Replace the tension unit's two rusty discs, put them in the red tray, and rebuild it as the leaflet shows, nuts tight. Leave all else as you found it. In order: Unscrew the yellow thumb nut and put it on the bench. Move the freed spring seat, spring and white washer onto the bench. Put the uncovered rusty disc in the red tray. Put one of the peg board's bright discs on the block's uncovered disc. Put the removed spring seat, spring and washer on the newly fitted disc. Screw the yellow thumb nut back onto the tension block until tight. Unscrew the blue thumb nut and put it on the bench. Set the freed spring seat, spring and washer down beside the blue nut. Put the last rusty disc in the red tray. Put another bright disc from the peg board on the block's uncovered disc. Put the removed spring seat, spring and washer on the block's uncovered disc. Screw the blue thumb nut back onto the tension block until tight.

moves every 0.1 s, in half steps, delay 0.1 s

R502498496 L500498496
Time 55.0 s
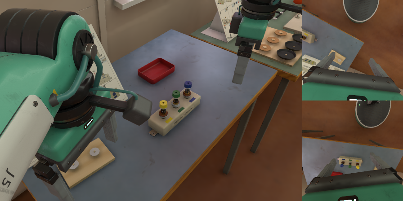C543 R553584369501600500457500410110e642546385 L473584305500600500457500410110e460543214

B502500506
B507499521
B513499537
L494502498 B517499549
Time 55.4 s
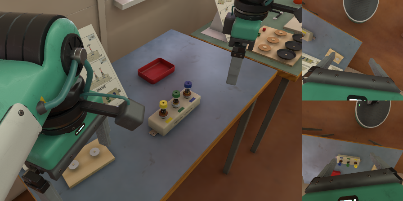C543 R543584368500600500463500407110e630546389 L467584299500600500463500407110e460543207

B518499552
B516499547
B511500533
B505500515
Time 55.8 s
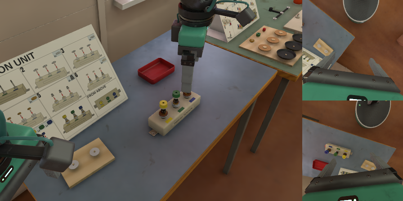C543 R520584363501600500475501403110e608546395 L453585285501600500475500403110e459543195

hold
R504498500
hold
hold
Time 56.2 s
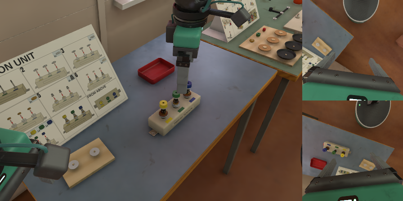C543 R519584363500600500477500403110e603546396 L454584284500600500476500403110e459543192

hold
hold
hold
hold
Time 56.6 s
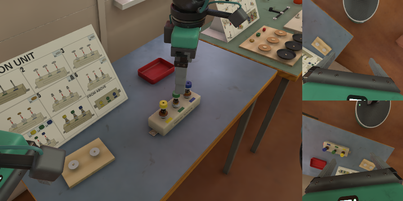C543 R518584363501600500477500403110e602546396 L453584284500600500477500403110e459543192

hold
R500504502500522500460
R498510506500548500460
R498510506500574500460
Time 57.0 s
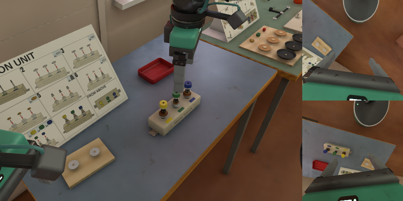C543 R518585364501600500460500408078e603546396 L453584284500600500476500403110e459543192

R497510508500596500462
R497512510500604500500
R497516510500604500500e510460477
R495520514500604500500e506454472
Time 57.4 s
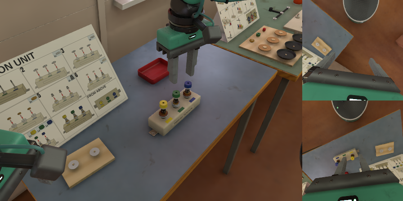C543 R517588366501600499412500453040e605541393 L453584284500600500476500403110e459543192

R493524518500604500500
R493526518500604500500
R493526518502606500500
R493526520502604500500e486448467
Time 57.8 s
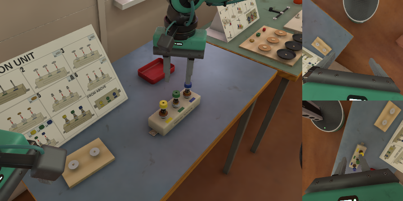C543 R515595371501600499409501540040e605529386 L453584284500600500476500403110e459543192

R493526520502604500500e483446465
R493526520500604502500e476450466
R493526520500604502500e474460472
R493526520502604500500e475482490
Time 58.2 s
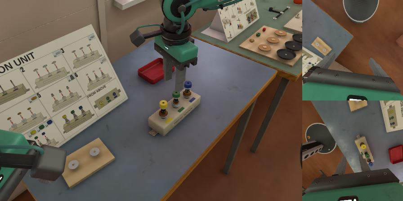C543 R513600375500600499456501590040e602520380 L453584284500600500476500403110e459543192

R493528518500604500500e477506510
R493528520500604502500e477502508
R493528520500604500500e475498506
R493526518502604500500e475502508
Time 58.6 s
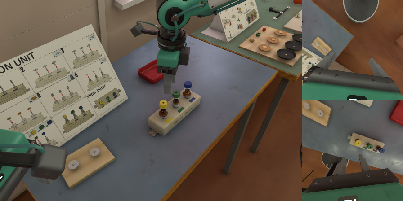C543 R511607380500600499534501594040e598518379 L453584284500600500476500403110e459543192

R493526518502606500500e474500504
R493526518500606500500e475504508
R495526518500604500500e473500506
R495526516500604502500e474500504
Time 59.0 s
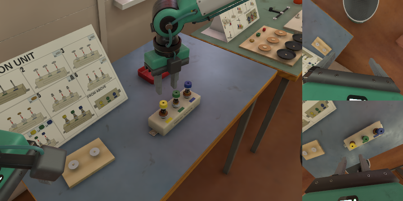C543 R509613384500600500592500540040e593519380 L453584284500600500476500403110e459543192

R495524514500602500500e475502506
R495524514500582500500e477510510
R495526514500558500500e475506508
R497532508500532500500e473506508
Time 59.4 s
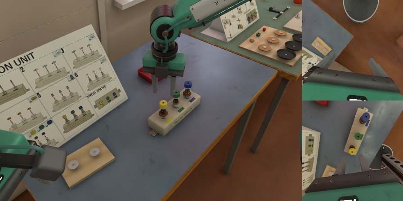C543 R507620388500600499596500473040e589519381 L453584284500600500476500403110e459543192

R500534502e477510510
R502524500
R502508498
hold
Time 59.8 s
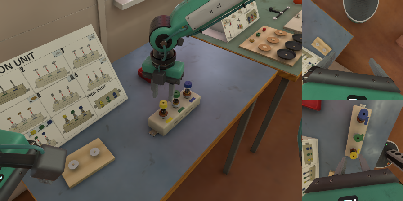C543 R507626389500600499594499465040e585520383 L453584284500600500476500403110e459543192

hold
R500498498
hold
hold
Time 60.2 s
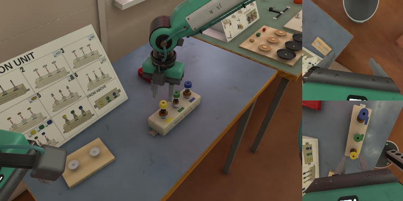C543 R507626389500600499594500465040e585521383 L453584284500600500476500403110e459543192

hold
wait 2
R502496496
R502494494
hold
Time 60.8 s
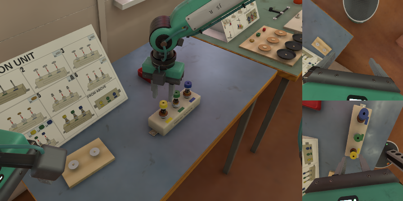C543 R507626389500600499594500465040e585520383 L453584284500600500476500403110e459543192

hold
R502498498
hold
R502504498
R504518496
R504528496
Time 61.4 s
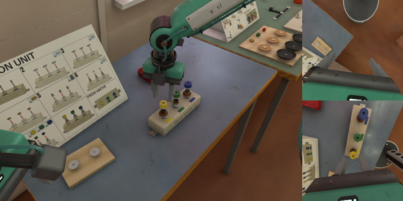C543 R507626389500600499594500465040e585520383 L453584284500600500476500403110e459543192

R502532496
R502526496
R502512498
R502502498
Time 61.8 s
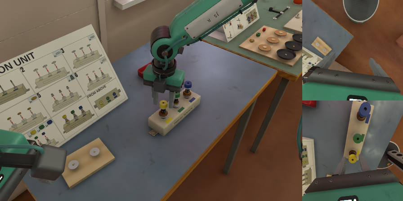C543 R507633388500600499594500465040e582522385 L453584284500600500476500403110e459543192

hold
hold
R502498498502500500475
hold
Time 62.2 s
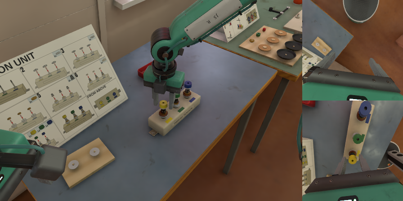C543 R507634388500600499594500465040e581522385 L453584284500600500476500403110e459543192

hold
hold
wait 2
R500496496500454500500
R500496496500410500500
